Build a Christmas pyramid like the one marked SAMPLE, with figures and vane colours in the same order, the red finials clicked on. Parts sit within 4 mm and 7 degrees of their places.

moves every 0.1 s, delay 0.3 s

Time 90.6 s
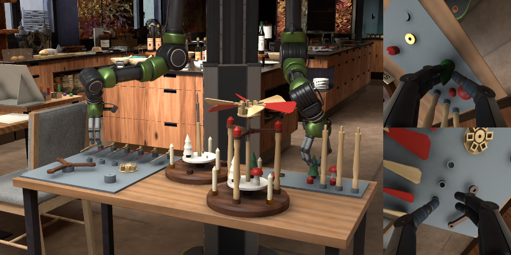C512 R407607723500600493505493400029t500476646i512522647m488522646e479534756 L602618674492600494595510530016t500517645i512483646m488484646e596534754

hold
Li500512496m500511496
hold
hold
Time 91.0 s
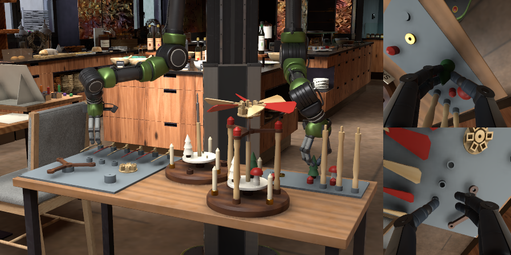C512 R407607723500600493505493400029t500476646i512522647m488522646e479534756 L602618674492599494595510530009t500512644i512485646m488486646e596534754

L501493501
L499485501500501500500
L490475504500503500500
L478469509500507500500
L460472518500513500500
L444479526500519500500
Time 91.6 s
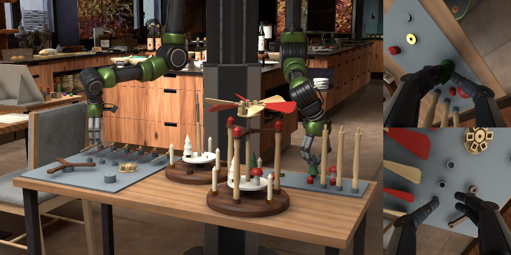C512 R407607723500600493505493400029t500476646i512522647m488522646e479534756 L602616674492600495595510530009t500512644i512485646m488487646e596534755

L432486529500524500500
L425490528501526500500
L422492527502528500500
L421494526503528500500
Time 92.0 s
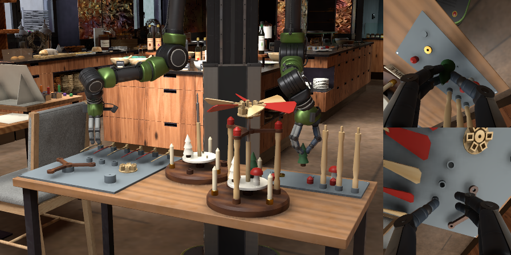C512 R407607723500600493505493400029t500476646i512522647m488522646e479534756 L591607679492600495598509518009t500512644i512485646m488487646e596534761

L421494526503528499500
L421493527503527499500
L422491528503525499500
L421488527502524500500
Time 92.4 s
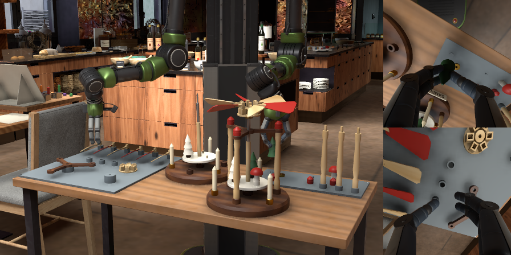C512 R407607723500600493505493400029t500476646i512522647m488522646e479534756 L566604688492600499599508487009t500512644i512485646m488487646e597534763

L422485523501522500500
L423482518501519501500
L429483513500516502500
L438487510500513502500
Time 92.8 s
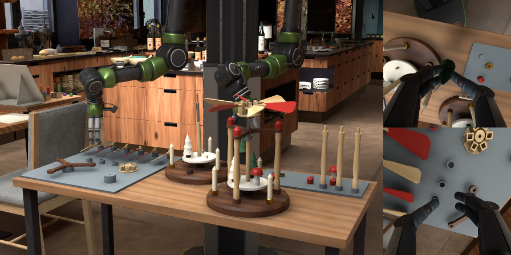C512 R407607723500600493505493400029t500476646i512522647m488522646e479534756 L540601696495600504591506459009t500512644i512485646m488487646e591534758

L454495508500509502500
L470503506500506502500t500489496i500513495
L485505504
hold
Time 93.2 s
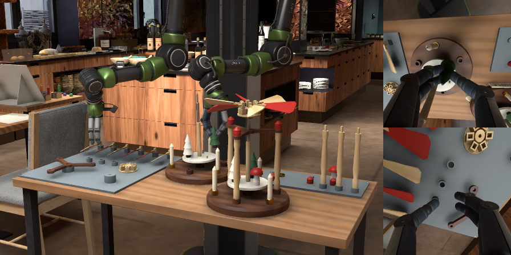C512 R407607723500600493505493400029t500476646i512522647m488522646e479534756 L513596701495600505580507441009t500512644i512486646m488487646e576531751

hold
hold
hold
L500501501
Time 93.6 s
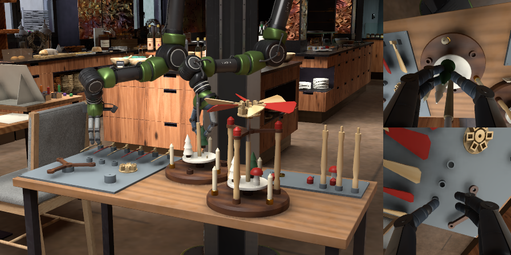C512 R407607723500600493505493400029t500476646i512522647m488522646e479534756 L508597703494600505578508438009t500513644i512486646m488487646e573530751

L501502501501500501500
L501503501502500501500
L502503500
L501504501
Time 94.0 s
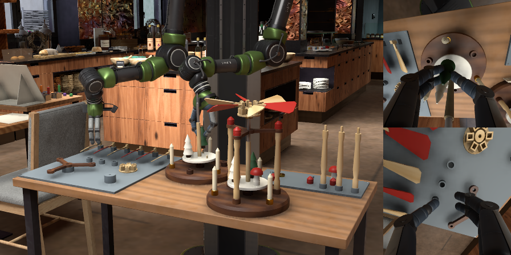C512 R407607723500600493505493400029t500476646i512522647m488522646e479534756 L507598703494600505578508438009t500513644i512486646m488487646e573530750

L501505501
L501506501
L501507501
L501507501
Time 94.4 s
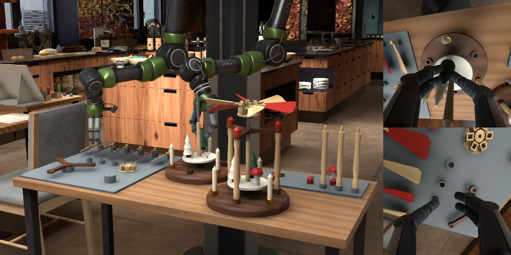C512 R407607723500600493505493400029t500476646i512522647m488522646e479534756 L508599702493600507578510438009t500513644i512486646m488487646e573530750

L501507501
L501505501
hold
hold
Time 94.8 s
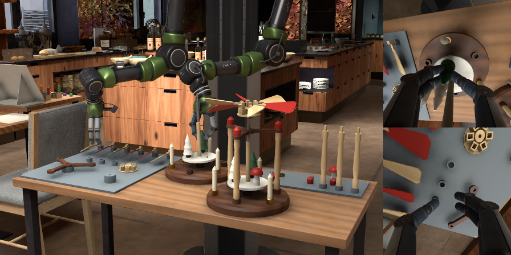C512 R407607723500600493505493400029t500476646i512522647m488522646e479534756 L508602702493600507578510438009t500513644i512486646m488487646e573530750

hold
Lt500492497i500509496m500508497
L501499501t500497499i500503499m500503499
Lt500501500i500499500m500499500
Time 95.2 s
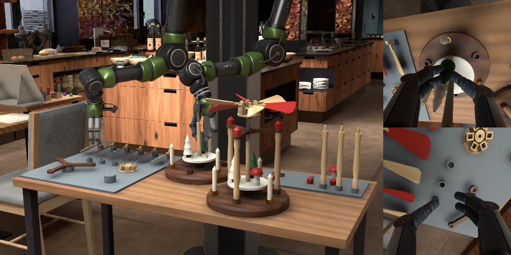C512 R407607723500600493505493400029t500476646i512522647m488522646e479534756 L508602702493600507578510438009t500513644i512486646m488487646e573530750

L501496501t500502500i500498500m500498500
L501489501t500503500i500497500m500496500
L501479501t500504500i500496500m500495500
L502465500499498502500t500509500i500492500m500491500
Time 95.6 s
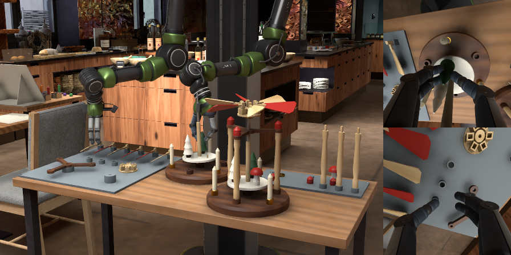C512 R407607723500600493505493400029t500476646i512522647m488522646e479534756 L508602702493600507578510438012t500514644i512484646m488486646e573530750

L506455500498495505500t500505501i500496500m500495500
L518456498495487512500t500512501i500489500m500489500
L531465497493478518500t500511501i500490500m500490500
L543477494493470521500
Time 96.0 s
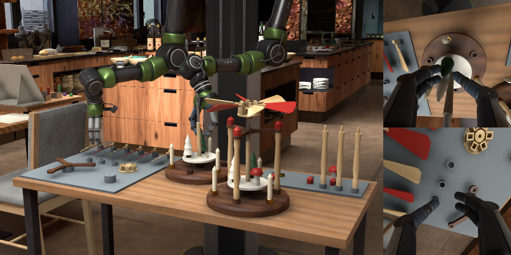C512 R407607723500600493505493400029t500476646i512522647m488522646e479534756 L508593702491599506579511439026t500521645i512478646m488479646e575531751

L548486491495464520500
L550493490497461517500t500502500
L550498490499459515500
L550501490501459513500
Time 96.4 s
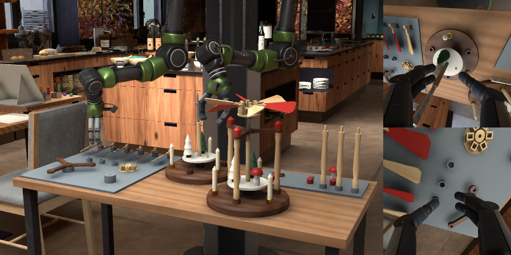C512 R407607723500600493505493400029t500476646i512522647m488522646e479534756 L517584700473596495588523459044t500531646i512469646m488470646e587533756

L550503490502458512500
L549504491502458511500
L548505491503458510500
L547506492503458509500
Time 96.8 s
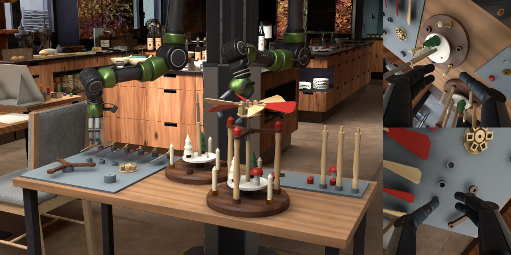C512 R407607723500600493505493400029t500476646i512522647m488522646e479534756 L535583696462590477591541507047t500532646i512468646m488469646e602534767

L546508493504458508500
L545508493505458508500
L544509493505458508500
L542509493505458507500
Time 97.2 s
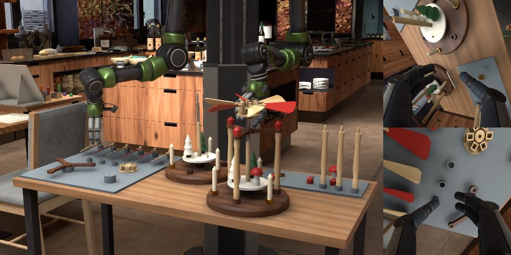C512 R407607723500600493505493400029t500476646i512522647m488522646e479534756 L551585692467587463572549550047t500532646i512468646m488469646e605533775

L541510493505458507500
L541509492505457507500
L540508491506457507500
L539508489506457507500
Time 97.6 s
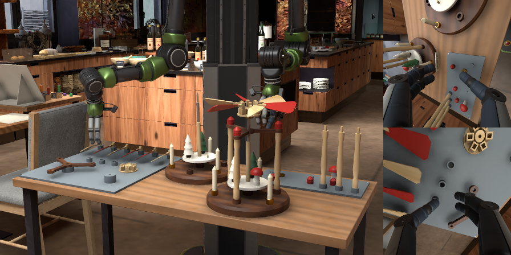C512 R407607723500600493505493400029t500476646i512522647m488522646e479534756 L563588689478587455541550577047t500532646i512468646m488469646e605532779

L539507488506458507500
L539508488506458507500
L539507488506458507500
L538508488506458507500
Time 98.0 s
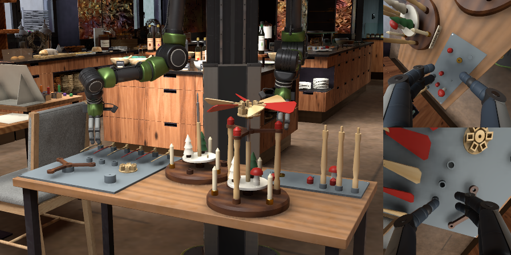C512 R407607723500600493505493400029t500476646i512522647m488522646e479534756 L578591685495589455489545589047t500532646i512468646m488469646e600532779

L537508488505458508500
L537509488505458509500
L536510488505458509500
L534510487504458510500
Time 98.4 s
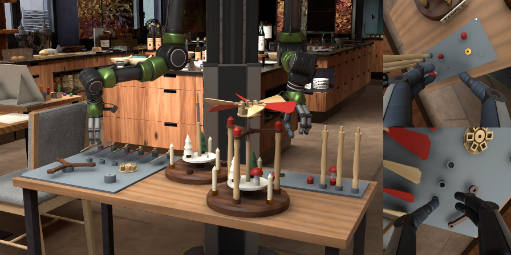C512 R407607723500600493505493400029t500476646i512522647m488522646e479534756 L590593681507592461450537578047t500532646i512468646m488469646e597533776

L532511486504459511500
L532512485504459511500
L531514484506459511500
L529516483508460511500
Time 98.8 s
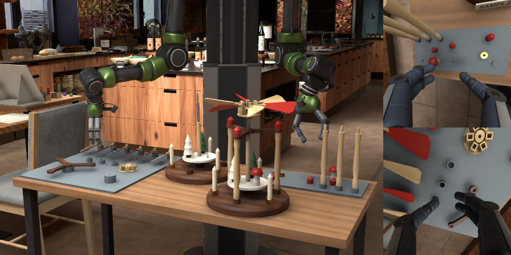C512 R407607723500600493505493400029t500476646i512522647m488522646e479534756 L602597677513595471415526546047t500532646i512468646m488469646e596534771

L527518482511461511500
L522521482513466509500
L517524483515472507500
L511525487512480505500
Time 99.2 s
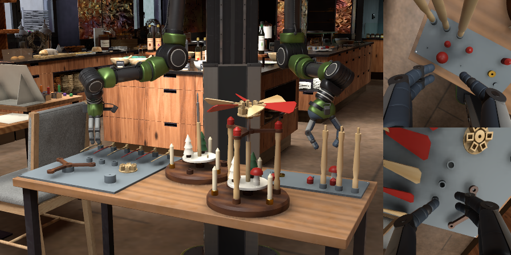C512 R407607723500600493505493400029t500476646i512522647m488522646e479534756 L611602672511598485401512503047t500532646i512468646m488469646e597534763

L506523491508488503500
L503516497
hold
L501502501500499500500
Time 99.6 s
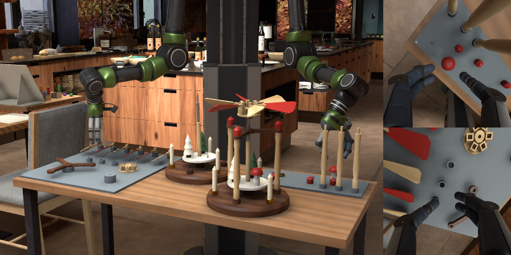C512 R407607723500600493505493400029t500476646i512522647m488522646e479534756 L617610666505600503404505474047t500532646i512468646m488469646e602533749

hold
hold
hold
L499505500
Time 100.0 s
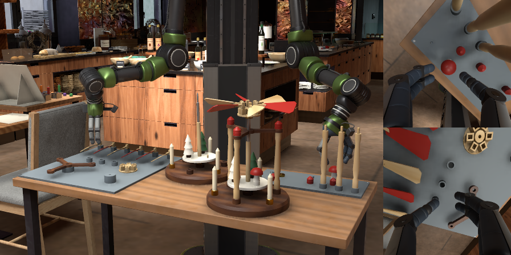C512 R407607723500600493505493400029t500476646i512522647m488522646e479534756 L617613666504600505405505471047t500532646i512468646m488469646e603532746

L498510500t500498500i500502500m500502500
L498515501t500496499i500503500m500503500
L498517501t500498500i500502500m500502500
L499516501t500495499i500504500m500504500
L500513500499499500500t500500501i500501500m500500501
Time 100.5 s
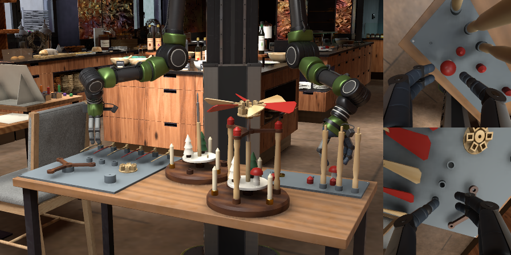C512 R407607723500600493505493400029t500476646i512522647m488522646e479534756 L617615666504600506405505471046t500532646i512469646m488469646e603532745

L500508501t500501500
Li500499500m500499500
Lt500501500
Lt500496500i500504500m500505499
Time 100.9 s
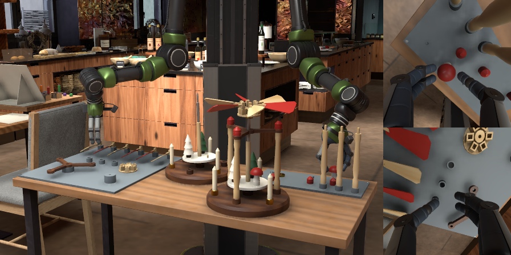C512 R407607723500600493505493400029t500476646i512522647m488522646e479534756 L616621666504600505405505470039t500529645i512472646m488472647e604532743

Lm500505500
Lt500495500i500505500
Lt500495500i500505500m500504500
Lt500495500i500505500m500504500
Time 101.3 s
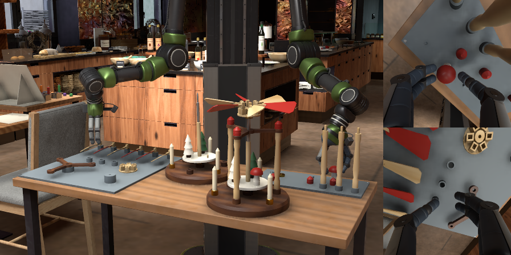C512 R407607723500600493505493400029t500476646i512522647m488522646e479534756 L616621666504600505405505470038t500528645i512473646m488473646e604532743

Lt500497499i500502499m500502499
Lt500492497i500507498m500507498
Lt500486494i500511496m500511496
Lt500485494i500512496m500512496
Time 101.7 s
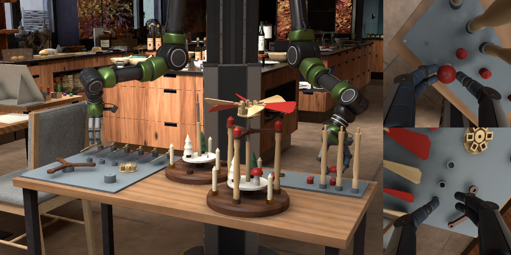C512 R407607723500600493505493400029t500476646i512522647m488522646e479534756 L616621666504600505405505470031t500525646i512476647m488476647e604532743

Lt500485495i500513496
Lt500486496m500512497
hold
hold
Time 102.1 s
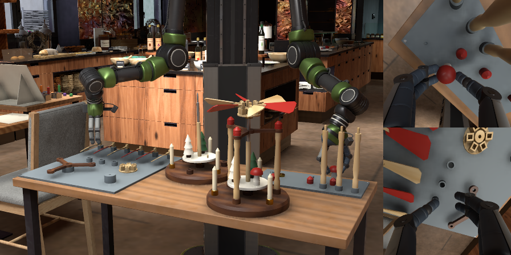C512 R407607723500600493505493400029t500476646i512522647m488522646e479534756 L616621666504600505405505470029t500523644i512476646m488477646e604532743

L501492501
L499485502
L493476507499499501500
L484471513499496502500
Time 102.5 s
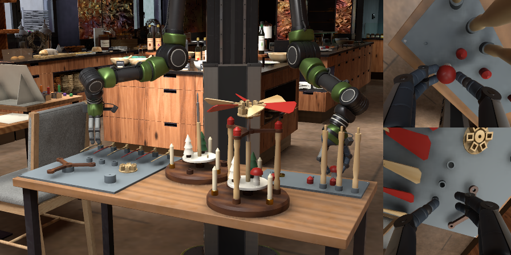C512 R407607723500600493505493400029t500476646i512522647m488522646e479534756 L616621666504600505405505470029t500523644i512477646m488477646e604532744

L467473524498493503500
L451478531498491504500
L436483530500493503500
R500500501 L427486522502496500500
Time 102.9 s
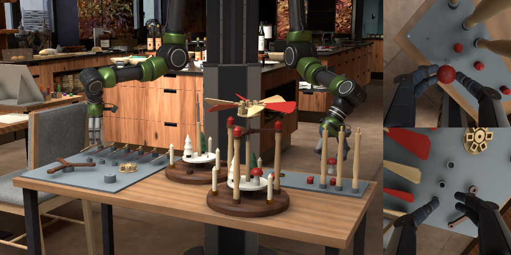C512 R407607723500600493505493400029t500476646i512522647m488522646e479534756 L613614668503600504406504467029t500523644i512477646m488477646e602533748

L422488514503500498500
L420490510503502497500
L419490509503504497500
L419490510502505497500
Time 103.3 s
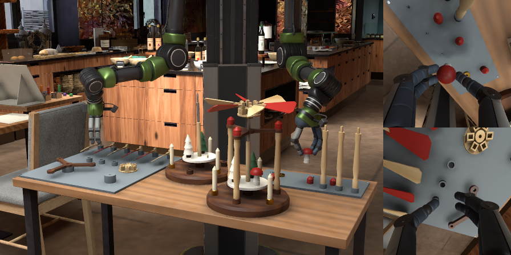C512 R407607723500600493505493400029t500476646i512522647m488522646e479534756 L592608677501600505408503461029t500523644i512477646m488477646e597534763

L419489511501505498500
L419489513500504499500
L420489514499504500500
L420489513499504500500
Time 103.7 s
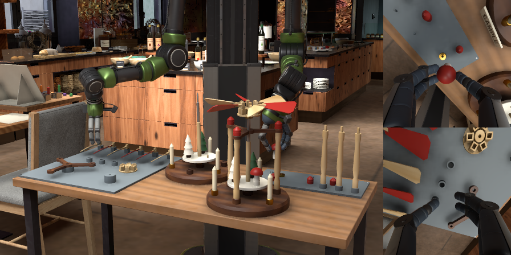C512 R407607723500600493505493400029t500476646i512522647m488522646e479534756 L566605679506600508407509465029t500523644i512477646m488477646e597534765

L420489511499503501500
L421488508499503501500
L428491507499502502500
L438495507498502502500
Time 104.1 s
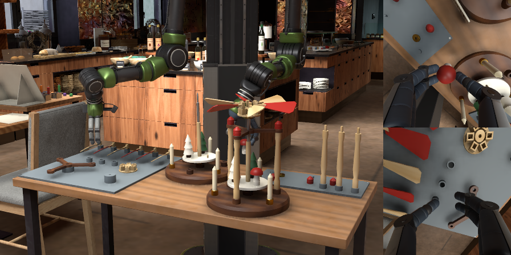C512 R407607723500600493505493400029t500476646i512522647m488522646e479534756 L536601684508599506405510470029t500523644i512477646m488477646e594534758

L455502507
L471507506
L485507504
L494504502
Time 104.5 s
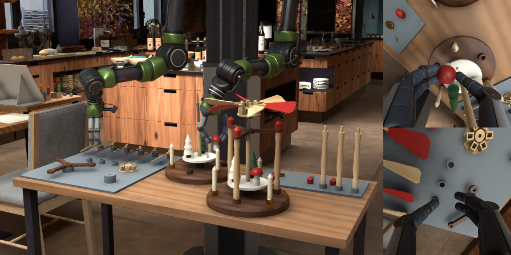C512 R407608723500600493505493400029t500476646i512522647m488522646e479534756 L516599686508600505405509472029t500523644i512477646m488477646e587533752

hold
hold
hold
hold
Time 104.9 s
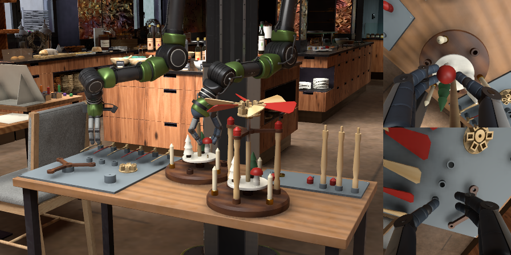C512 R407607723500600493505493400029t500476646i512522647m488522646e479534756 L510601687507600504404508472029t500523644i512477646m488477646e584532750

L501501501499500500500
L501503501499500499500
L501504501
L500504501499500499500
L501505501
L501506501
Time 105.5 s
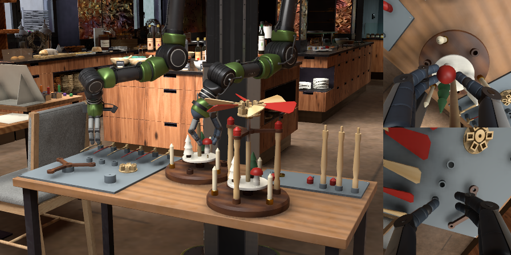C512 R407607723500600493505493400029t500476646i512522647m488522646e479534756 L510602687507600504404508472029t500523644i512477646m488477646e584532750

L501506501
L501506501
L501506501500501500500
L500505500500505500500
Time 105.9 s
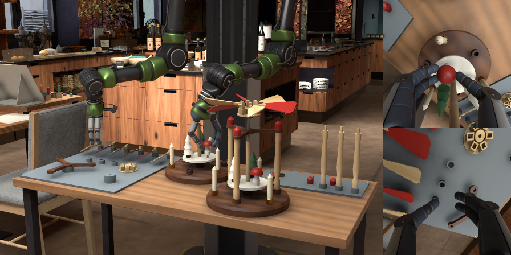C512 R407607723500600493505493400029t500476646i512522647m488522646e479534756 L510604687508600503404509472029t500523644i512477646m488477646e583532750

L499503499500508500500
L499502499500507500500
L500502500
hold
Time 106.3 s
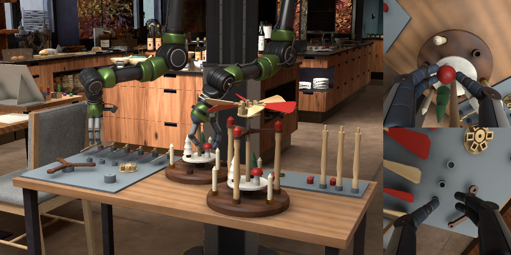C512 R407607723500600493505493400029t500476646i512522647m488522646e479534756 L510606686508600503404509475029t500523644i512477646m488477646e583532749

hold
hold
Lt500493498i500507498m500506498
L501499501t500499500i500501500m500501500
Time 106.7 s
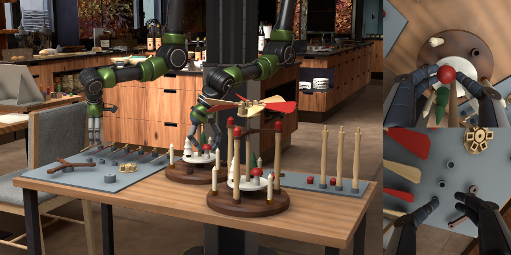C512 R407607723500600493505493400029t500476646i512522647m488522646e479534756 L510606686509600503403509479029t500523644i512477646m488477646e582532748

L501498501t500502500i500498500m500498500
L501497501t500503500i500497500m500497500
L501491501t500503500i500496500m500496500
L501483501t500506500i500494500m500493500
L501470500t500506500
L503458498t500497501i500505500m500505500
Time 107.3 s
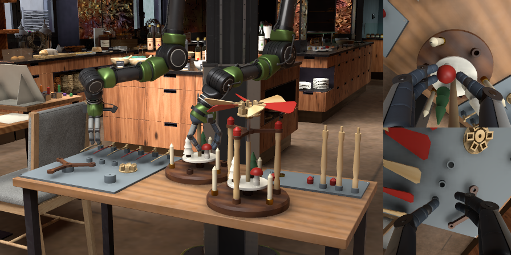C512 R407608723500600493505493400029t500476646i512522647m488522646e479534756 L510606686509600503403509479034t500526645i512474646m488475646e582532748

L511446493501500500500t500496501i500505500m500505500
L522439488501499499500
L535439483501498498500t500495500i500505500m500505500
L546443479501498498500t500497499i500502500m500502500
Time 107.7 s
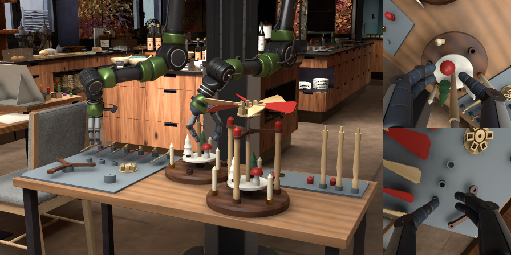C512 R407607723500600493505493400029t500476646i512522647m488522646e479534756 L510596686508600502403509479039t500529645i512472646m488472647e583532749

L555450476501498498500t500492498i500506499m500506499
L560455475501498497500t500497500i500501500m500501500
L565461476501498497500t500493498i500505499m500505499
L568465477501498497500t500502501i500500501m500499501
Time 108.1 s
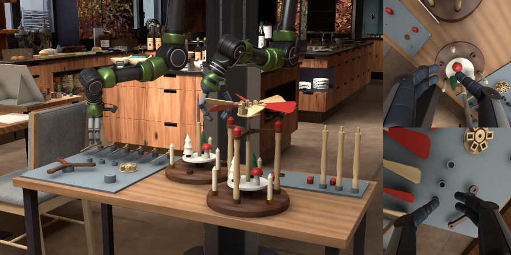C512 R407608723500600493505493400029t500476646i512522647m488522646e479534756 L521576680509600504403510477029t500523645i512477646m488477646e586532749

L570470476501498497500
L572475475
L573483472501499497500
L573490469500499497500
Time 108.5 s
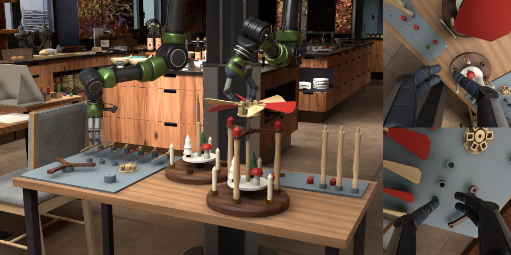C512 R407607723500600493505493400029t500476646i512522647m488522646e479534756 L542563671511599505404512475022t500519644i512480646m488480646e589532747

L572498466500500497500
L571505464
L570510464500500499500
L570513465
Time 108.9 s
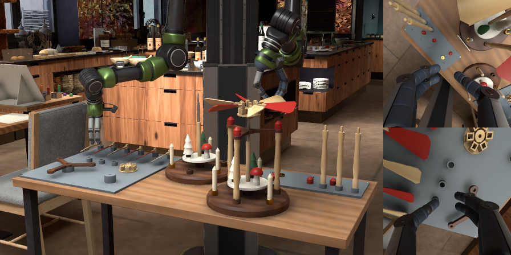C512 R407607723500600493505493400029t500476646i512522647m488522646e479534756 L566558661514599506405515474026t500522645i512479647m488479647e592532743

L571515467499499500500
L571516469
L572517472499499501500
L570517475498499501500
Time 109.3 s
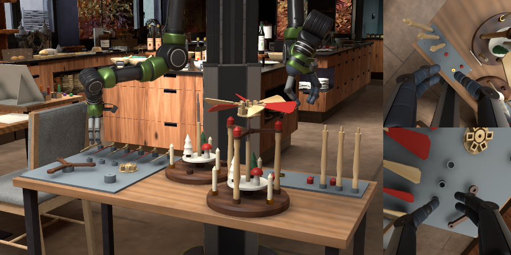C512 R407607723500600493505493400029t500476646i512522647m488522646e479534756 L592562648514599506405515474026t500522645i512479647m488479647e598529732

L563519480498498502500
L553520485
L537521491
L523519496
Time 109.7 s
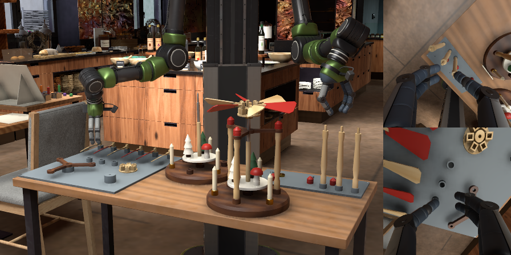C512 R407607723500600493505493400029t500476646i512522647m488522646e479534756 L612567639513599505405513473026t500522645i512479647m488479647e604526725

L511513499
L504507501499500500500
L501502501
hold
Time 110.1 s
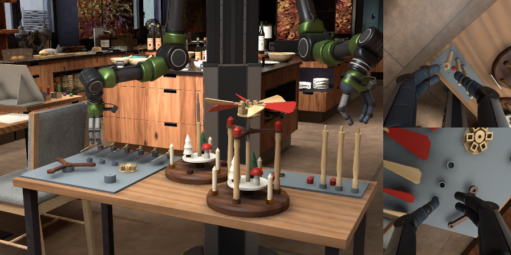C512 R407607723500600493505493400029t500476646i512522647m488522646e479534756 L624575636511599505405512471026t500522645i512479647m488479647e610523721

hold
L500507501
L500514500499499499500i500501500m500501500
L499520501t500496499i500504499m500504499
L499522501t500498500i500502500m500503500
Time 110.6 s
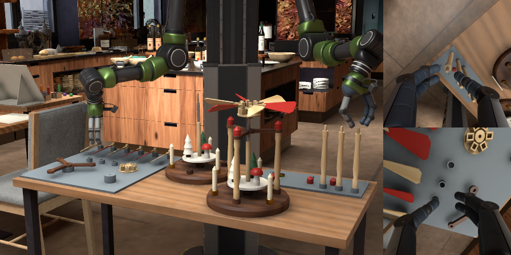C512 R407607723500600493505493400029t500476646i512522647m488522646e479534756 L625575636511599504405512471026t500522645i512479647m488479647e610523721

L499521501t500495499i500505499m500505499
L500517501t500500501i500501500m500501500
L500511501i500499500m500499500
Li500498500
